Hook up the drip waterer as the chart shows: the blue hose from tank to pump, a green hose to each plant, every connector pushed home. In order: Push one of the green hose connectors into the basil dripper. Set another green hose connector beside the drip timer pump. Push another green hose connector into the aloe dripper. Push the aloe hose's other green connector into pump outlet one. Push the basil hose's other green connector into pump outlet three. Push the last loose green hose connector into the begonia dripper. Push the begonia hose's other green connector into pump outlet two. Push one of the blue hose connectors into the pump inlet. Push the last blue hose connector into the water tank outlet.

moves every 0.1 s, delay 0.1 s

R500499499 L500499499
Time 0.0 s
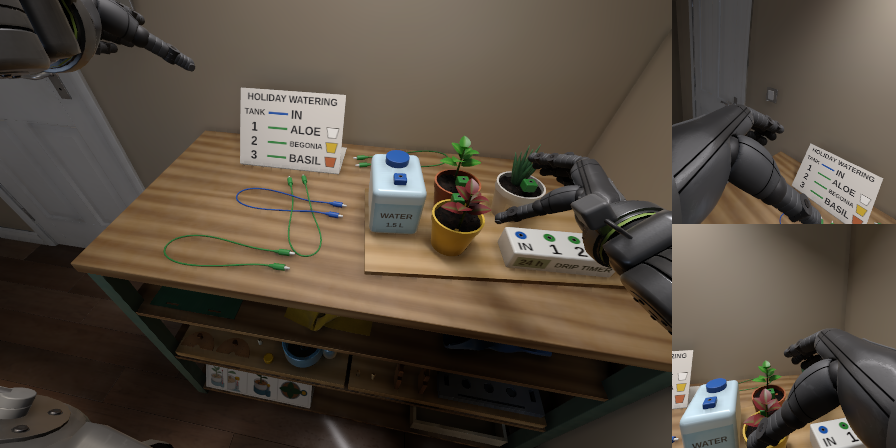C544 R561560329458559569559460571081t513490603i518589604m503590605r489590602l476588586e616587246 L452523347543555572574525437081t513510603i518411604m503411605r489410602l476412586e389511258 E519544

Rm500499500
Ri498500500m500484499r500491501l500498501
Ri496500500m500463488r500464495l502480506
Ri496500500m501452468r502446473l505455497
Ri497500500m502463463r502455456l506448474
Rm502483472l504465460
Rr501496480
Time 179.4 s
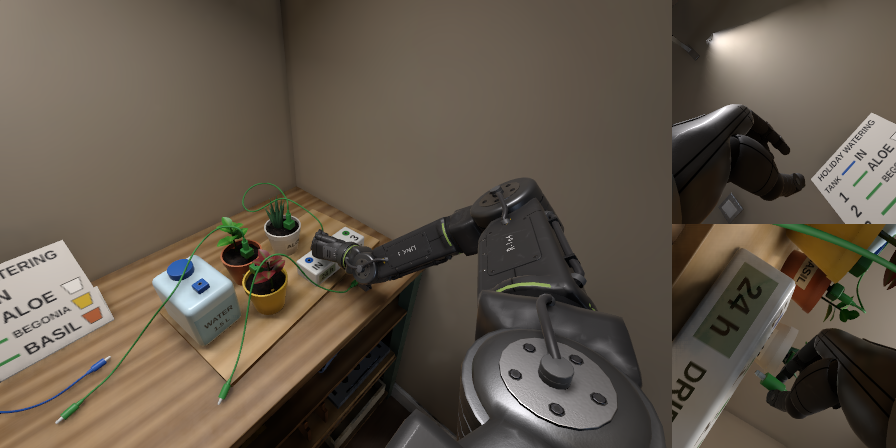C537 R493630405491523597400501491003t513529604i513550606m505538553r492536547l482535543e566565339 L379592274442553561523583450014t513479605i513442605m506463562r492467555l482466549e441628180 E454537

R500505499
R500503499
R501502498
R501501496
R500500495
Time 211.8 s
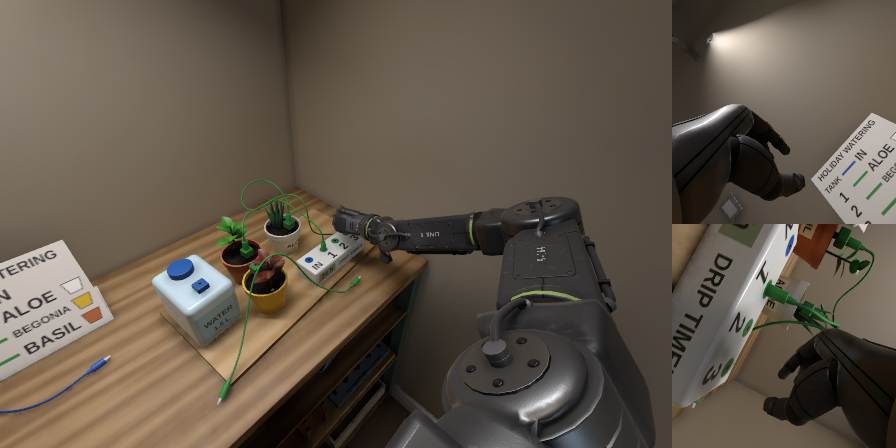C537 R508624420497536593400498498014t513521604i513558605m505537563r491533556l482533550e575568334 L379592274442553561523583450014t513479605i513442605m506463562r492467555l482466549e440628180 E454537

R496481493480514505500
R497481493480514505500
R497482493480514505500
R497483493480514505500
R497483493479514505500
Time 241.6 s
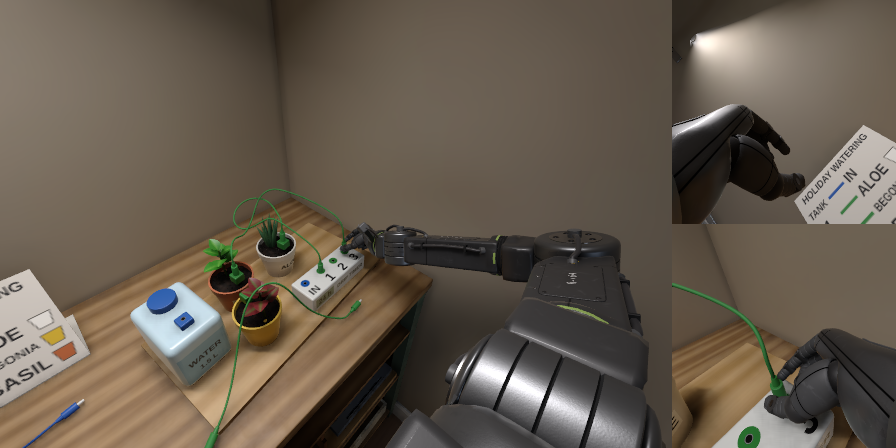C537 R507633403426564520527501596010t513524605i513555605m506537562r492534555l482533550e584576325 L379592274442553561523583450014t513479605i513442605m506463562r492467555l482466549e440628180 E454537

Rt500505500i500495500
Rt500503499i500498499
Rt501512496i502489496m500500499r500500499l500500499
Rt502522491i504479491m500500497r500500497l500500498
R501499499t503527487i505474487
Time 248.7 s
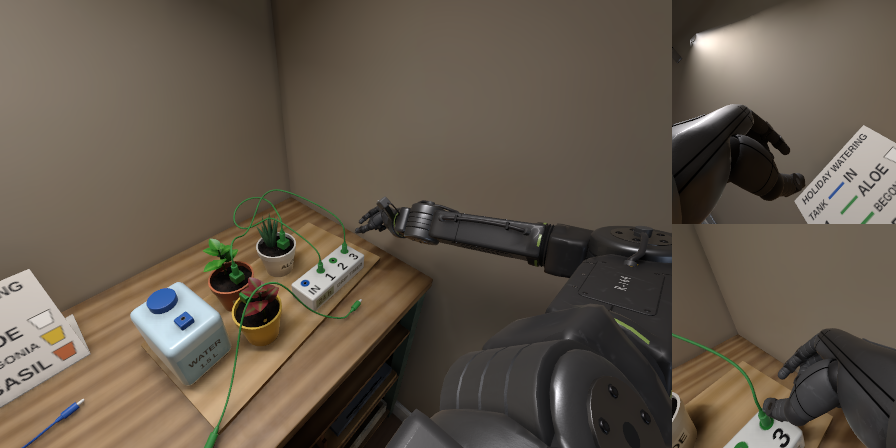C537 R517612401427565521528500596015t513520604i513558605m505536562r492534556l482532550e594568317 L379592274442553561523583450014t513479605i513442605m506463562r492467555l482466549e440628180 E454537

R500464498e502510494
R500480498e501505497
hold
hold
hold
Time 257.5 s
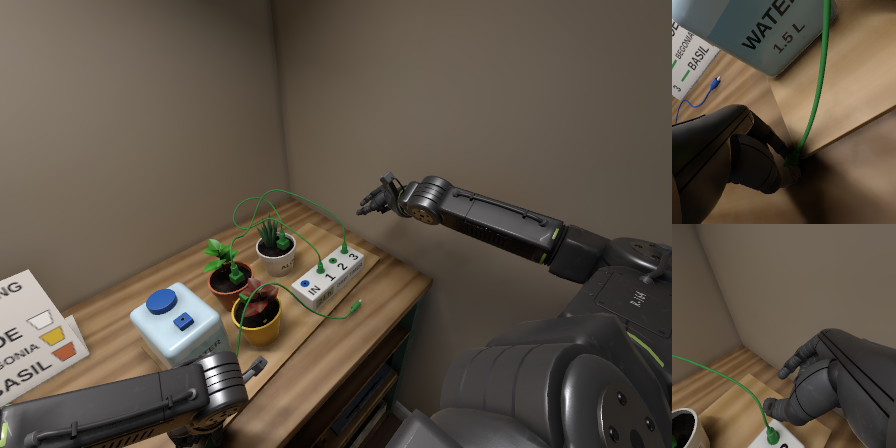C538 R517601400426565521527500596015t513520604i513558605m505536562r492534556l482532550e595571314 L449650298514596475589477461002t512471604i513450605m506463560r492467554l482467549e416565254 E454537

L498491497i503524488m500500497r500500498
L496485496r500500498l500500498e496486499
L495477495i504523489m500500497r500500498l500500498e496479499
L494471495t504478490i503522489r500500498e493472497
L494472495e494476497
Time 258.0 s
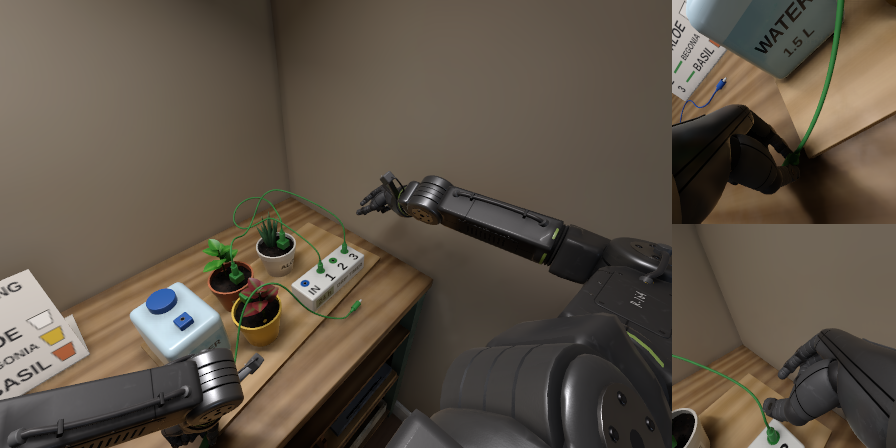C538 R517601400426565521527500596015t513520604i513558605m505536562r492534556l482532550e595571314 L448646298514596475589477461001t512470604i514450605m506463556r492467551l482467546e414561254 E454537

L496482496t504479491i504521491m500500498r500499498l500499498e496485498
hold
hold
hold
Lt503481492i504520491m500499499r500499499l500499499
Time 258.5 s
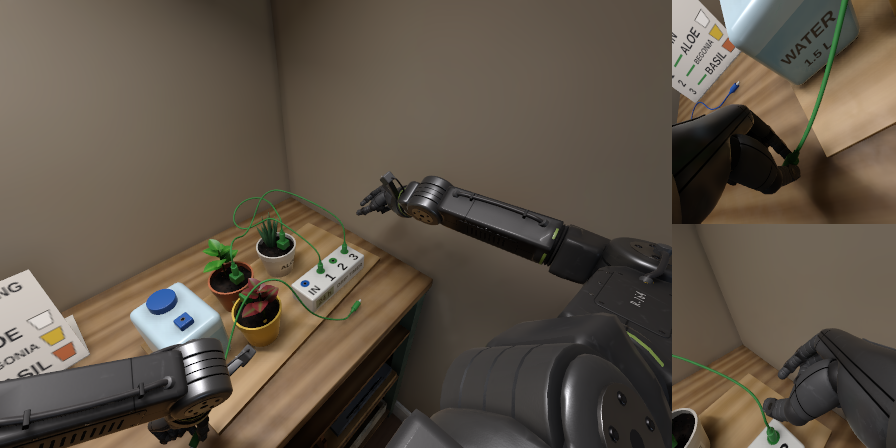C538 R517601400426565521527500596015t513520604i513558605m505536562r492534556l482532550e595571314 L446640297514596475589477461001t513470604i513450605m506463553r492466549l482466544e412555253 E454537

Li503519491
Li503519492
Lr499499499
L499499498t506480491i493520489
Lt507482492i492515492
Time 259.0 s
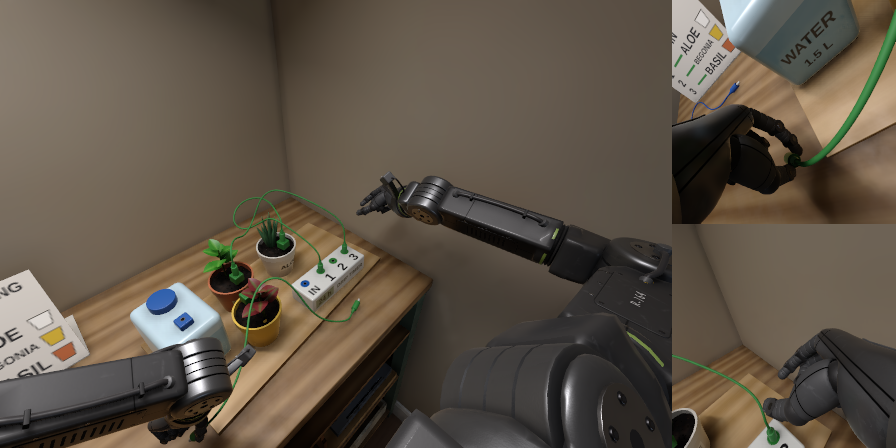C538 R517601400426565521527500596015t513520604i513558605m505536562r492534556l482532550e595571314 L446640297514596475589477461000t508466602i525454604m506462552r492465548l482465543e412555253 E454537

Li493517492r500499499
Li500521490
hold
Lt508482493i504522491
Lt506483494i504520492
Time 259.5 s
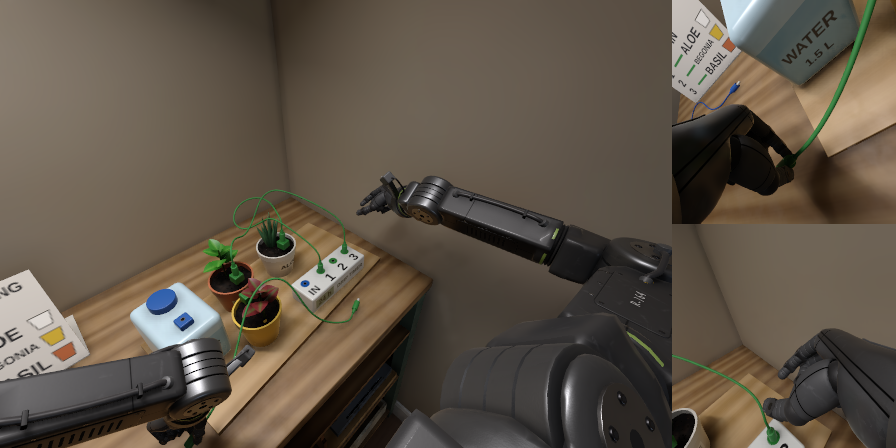C538 R517601400426565521527500596015t513520604i513558605m505536562r492534556l482532550e595571314 L446640297514596475589477461000t507468603i513449605m506462552r492464547l482465543e412555253 E454537

Lt504484494i503519492
L500501499t503485495i503517494
L502508503t503486495i503515494
L504516506t503487496i502514495e507518505
L505522508t503488496i502512495e509524506
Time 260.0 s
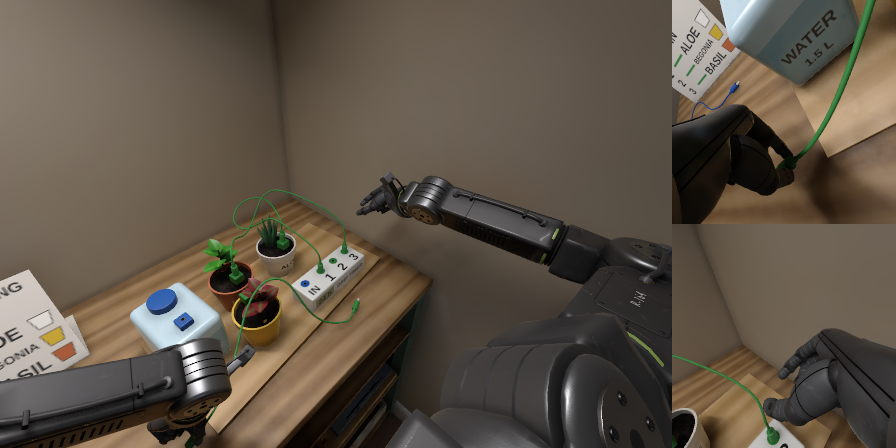C538 R517601400427565521527500596015t513520604i513558605m505536562r492534556l482532550e595571314 L446640297514596475589477461001t505470603i513451605m506462552r492464547l482465543e413556253 E454537

L505522509e509525505
L504519507i502511496e508521504
L503513505t504486495i502512495e506514503
L502508502t505483494i503515494e504509502
L501505500t504487496i502512496e503507501
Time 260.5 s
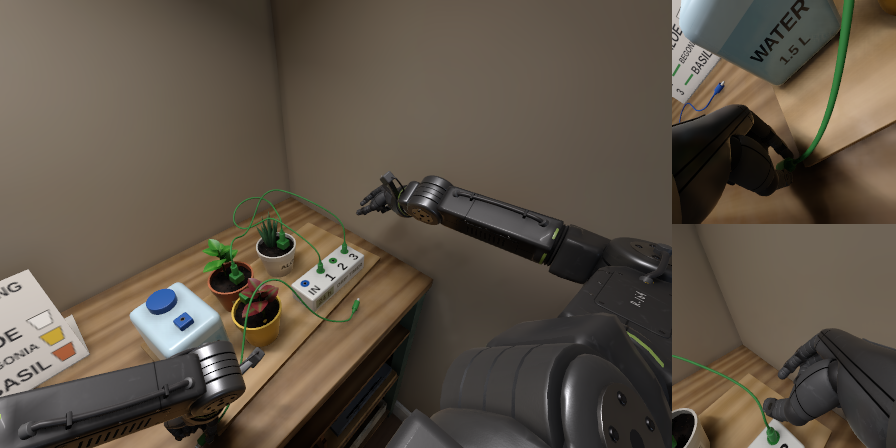C538 R517601400427565521527500596015t513520604i513558605m505536562r492534556l482532550e595571314 L448648300514596475589476461001t503470603i514451605m506462552r492464547l482465543e416564255 E454537

Lt502496499i500504499
L500501499t502503501i498498500
Lt502503501i498497500
Lt502503501i499497500
Lt501503500i499498500
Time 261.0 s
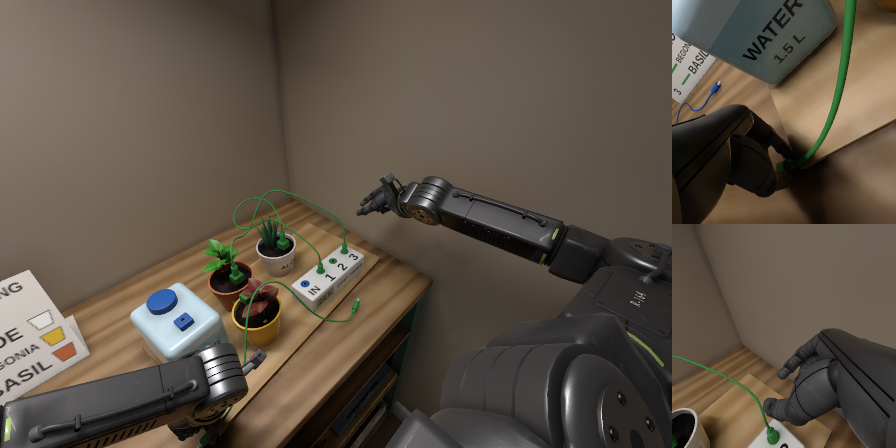C538 R517601400426565521527500596015t513520604i513558605m505536562r492534556l482532550e595571314 L448650301514596475589477461003t502471603i514450605m506462552r492464547l482465543e416566255 E454537

Lt502507500i499495500m500500501r500501501l500500501
Lt505507501i499494500m500503503l501502502
Lt507506501m500503505r500500504l500501503
Lt507503501m499501507r500501503l501502504
Lm499499506r500501506l500501505
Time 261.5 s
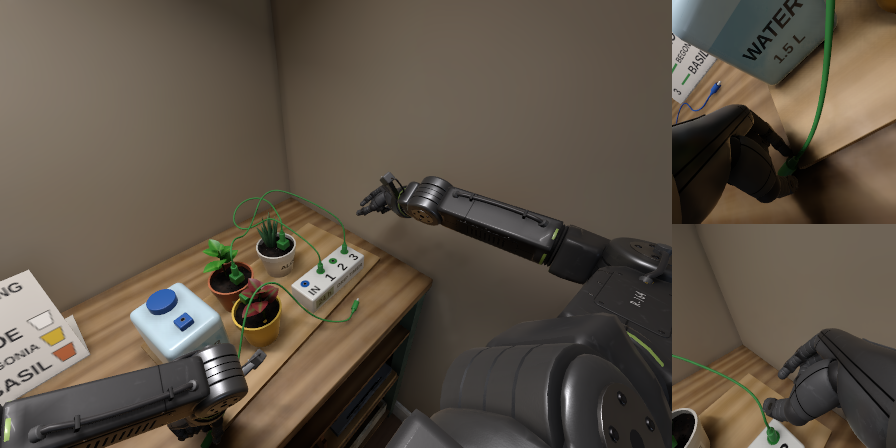C538 R517601400426565521527500596015t513520604i513558605m505536562r492534556l482532550e595571314 L448650301514596475589477461012t507478604i513443605m506464555r492465548l482467544e416566255 E454537

Lt503500500m500500503
Lm500500502r500501504
Lm500500502r500500502l500500501
hold
Ll500500501
hold
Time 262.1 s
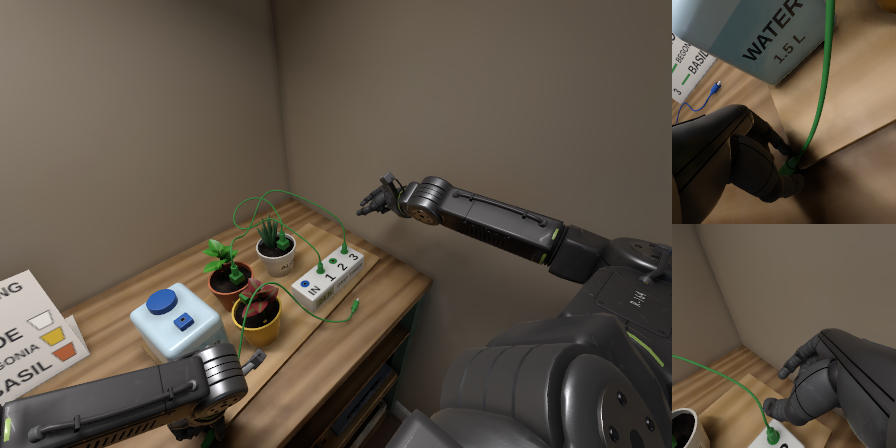C538 R517601400426565521527500596015t513520604i513558605m505536562r492534556l482532550e595571314 L448650301514596475589477461014t512479604i513442605m505464562r492466555l482468550e416566255 E454537

L500500498500502501500
L499501496500506502500
L499502494501510504500
L499502493501512505500
L500502493501511504500e499503499
Le499503499
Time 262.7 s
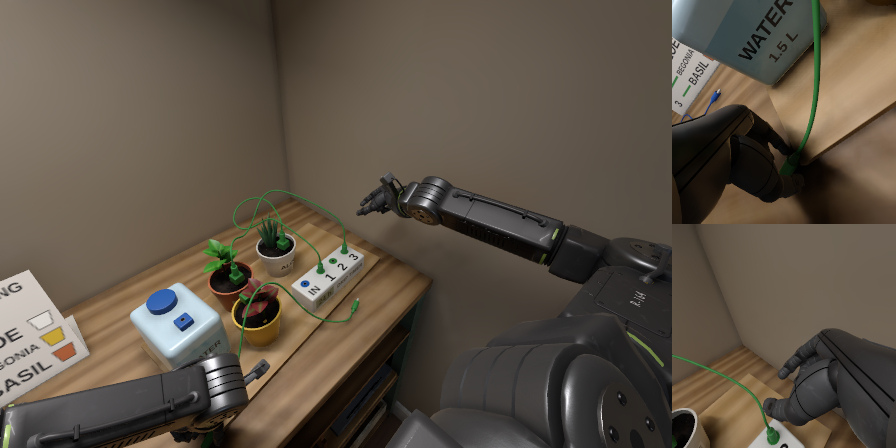C538 R517601400426565521527500596015t513520604i513558605m505536562r492534556l482532550e595571314 L448651300508596475586481452014t512479604i513442605m505464562r492466555l482468550e416565255 E454537

L500500497
hold
hold
Lt500498500i500502500
Lt500493500i500508500
Lt500498500i500503500
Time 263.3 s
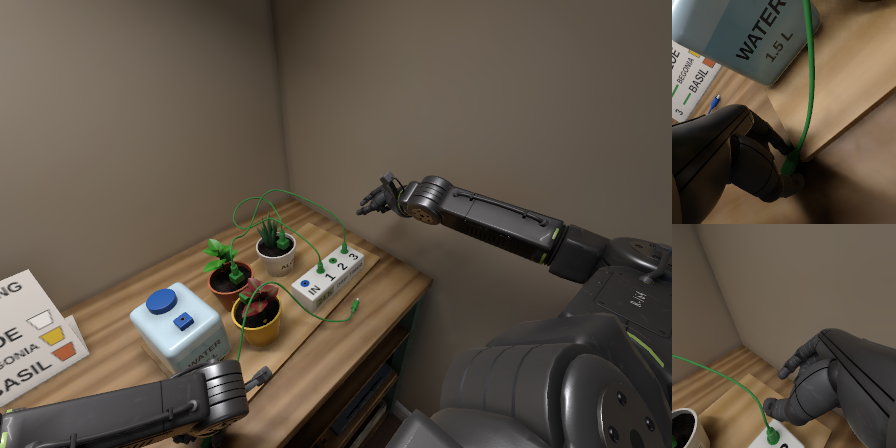C538 R517601400426565521527500596015t513520604i513558605m505536562r492534556l482532550e595571314 L447650299505597475584482448013t512478604i513443605m505464562r492466555l482468550e415565254 E454537

Lt501489498i502512497m500499499r500500499l501499499
Lt500498500i500503500m500499500r500500501l501500500
Lt500498501i500503501
Lt501495499i501505499r499500500
Lt502484494i503516493m500500498r500500497l500500498
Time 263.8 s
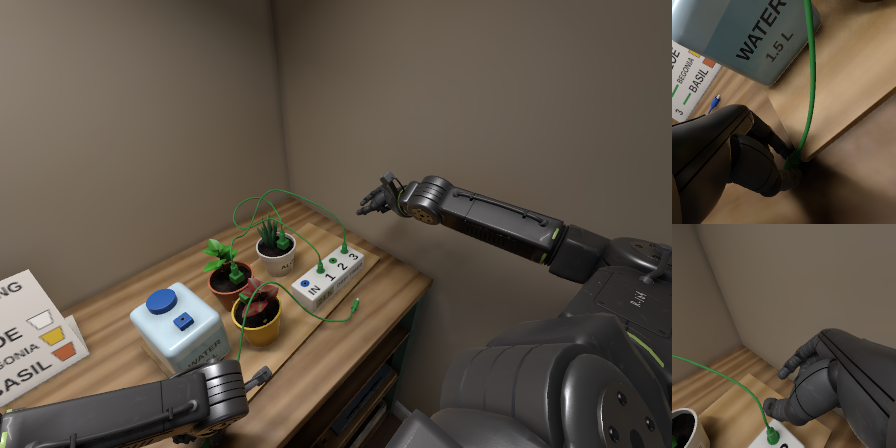C538 R517601400426565521527500596015t513520604i513558605m505536562r492534556l482532550e595571314 L447650299505597475584482448005t512474605i513449606m505463562r492466556l483468550e415565254 E454537

Lt503475488i505524487m500500497
Ll501500498
Lt503473488i505525487m500500497r500500498l501500498
Lr500500498
Lm500500497r500500498l500500498
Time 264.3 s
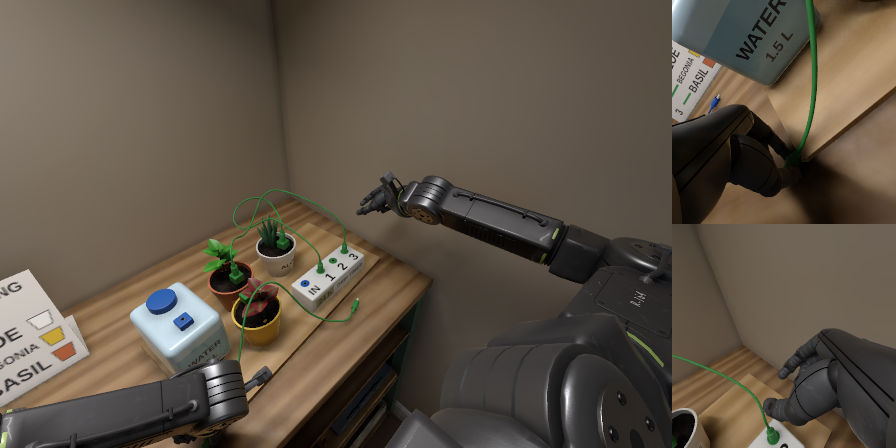C538 R517601400426565521527500596015t513520604i513558605m505536562r492534556l482532550e595571314 L447650299505597475584482448002t513471604i513451604m505463558r492466552l483467547e415565254 E454537

Lr500500498l500500498
hold
Lt502486495i503513495
Lt500501500i500501500m500500501r500500501l500500501
Li500499500
Lt500502500i499499500
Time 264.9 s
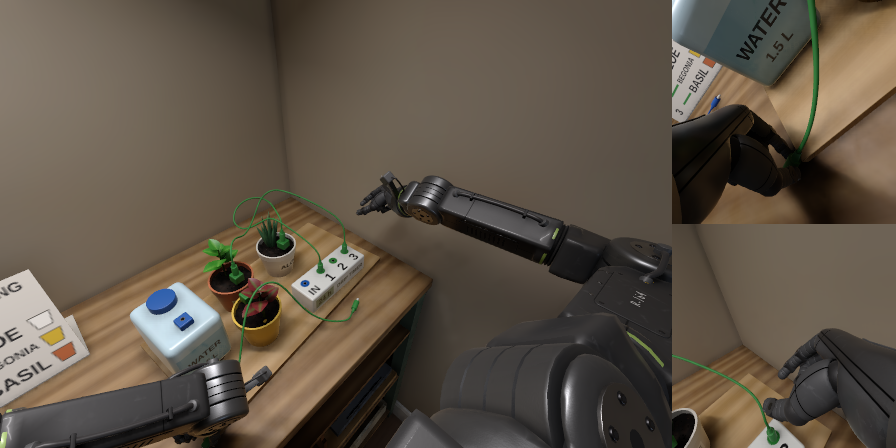C538 R517601400426565521527500596015t513520604i513558605m505536562r492534556l482532550e595571314 L447650299505597475584482448004t512473604i514450605m505463556r492466551l482467546e415565254 E454537

Lt500501500i499498500
Lt500502500i499498500
hold
hold
L500500499501500501500t500501500i500499500m500500502r500500502l500500501
L501500499503500503500i500498500r500500503l500500502e505498504
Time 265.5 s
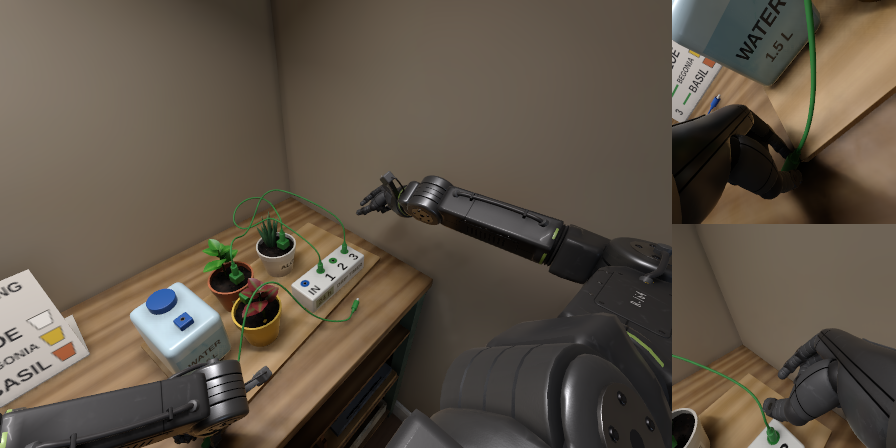C538 R517601400426565521527500596015t513520604i513558605m505536562r492534556l482532550e595571314 L447650299505597475584482448007t512475604i513447605m505463557r492466551l482467546e415565254 E454537

L502501499504500504500t500496500i500504500m500501505r500500504l500500504
L502500499504500503500i500504500
hold
Lt501501500i500501500
Lt502490497i502511496m500500499r500500499l500500499
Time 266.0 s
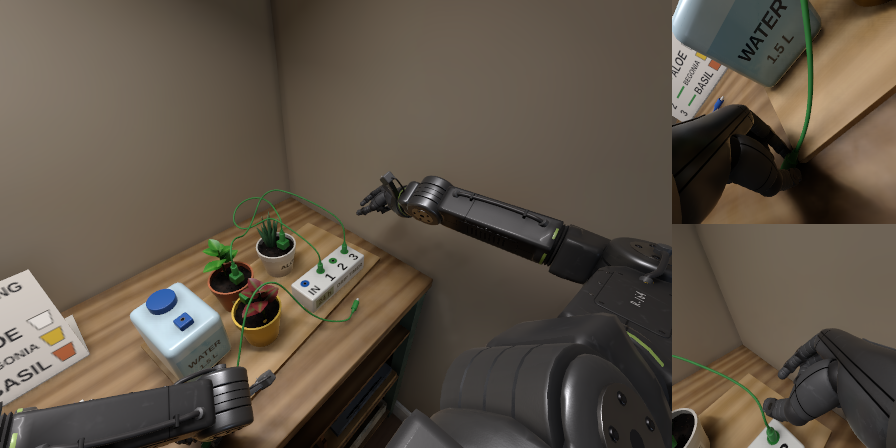C538 R517601400426565521527500596015t513520604i513558605m505536562r492534556l482532550e595571314 L448651299502598478584487448004t512473604i513449606m505464562r492466555l482467550e417565255 E454537

Lt503480492i504521490m500500497r500500497l501500498
Lt503472488i505527486
Lt503473488i505525487m500500497l501500498
Lm500500497r500500498l501500498
Lt504481492i503518492r500500498
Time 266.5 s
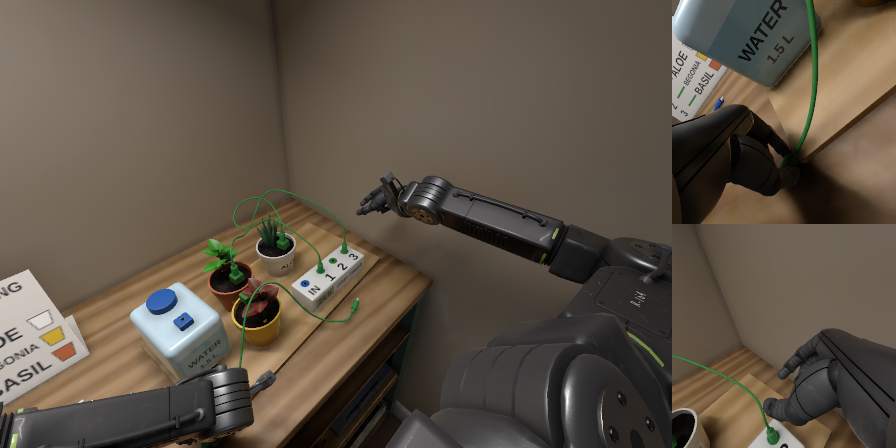C538 R517601400426565521527500596015t513520604i513558605m505536562r492534556l482532550e595571314 L448651299502598479584487448001t512471604i514452604m506464559r492466553l483467548e417565255 E454537

Lt503489496i502511496m500500497r500500498l500500498
Lr500500498l500500498
Li502511496m500500497r500500498l500500498
Lr500500498l500500498
hold
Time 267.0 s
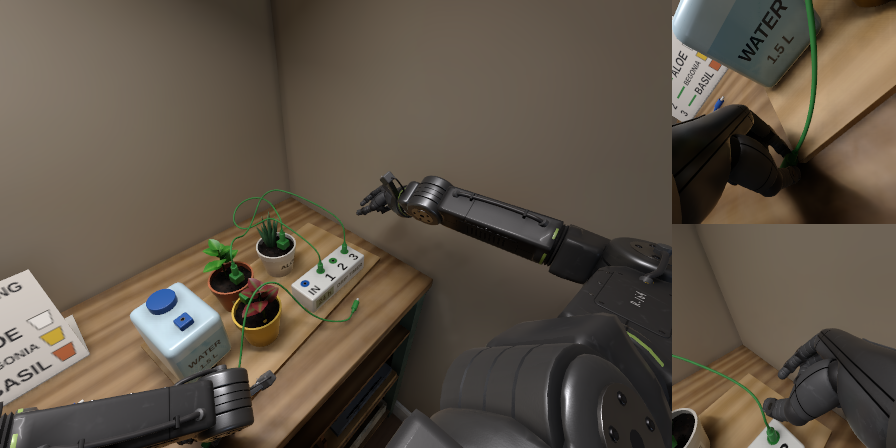C538 R517601400426565521527500596015t513520604i513558605m505536562r492534556l482532550e595571314 L448651299502598479584487448002t512472604i514451605m506464555r492467550l483467545e417565255 E454537

L500497498m500499498r499499498l500499499
L499494497e501492502
L498488496e499487501
L496481496e497480500
L495474494e496476499
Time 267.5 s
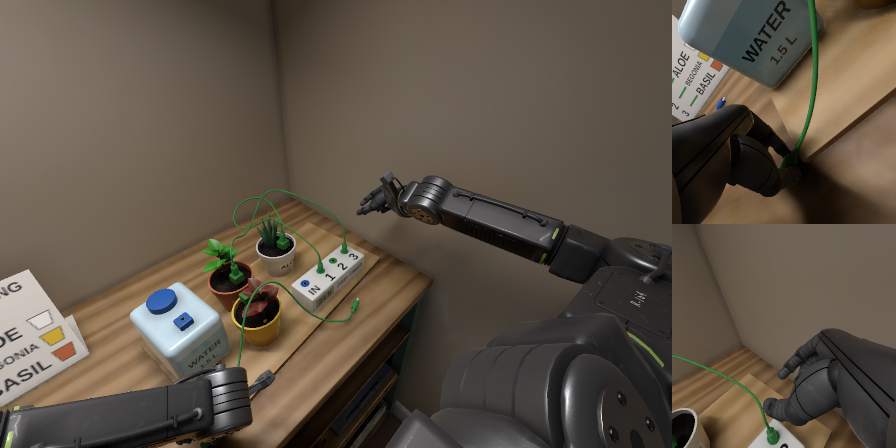C538 R517601400426565521527500596015t513520604i513558605m505536562r492534556l482532550e595571314 L448649299502598479584487448002t512472604i514451605m506462553r492466548l482466544e416563255 E454537

L494470494r500499499l500499499e495471497
L496477495e497479498
L497486496t502486495i502514495
Lt502488496i502512496r500499500
Li502511496
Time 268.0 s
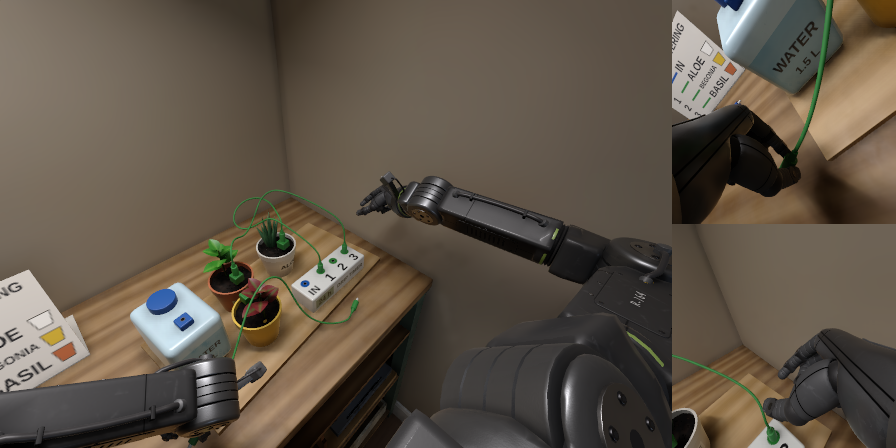C538 R517601400426565521527500596015t513520604i513558605m505536562r492534556l482532550e595571314 L446641297502598479584487448002t513472604i513451605m506462553r492465547l482465543e414554254 E454537

L500499499t502489497r500499500
hold
L501494500
L501484502501501499500
L501472505504504495500e492480492
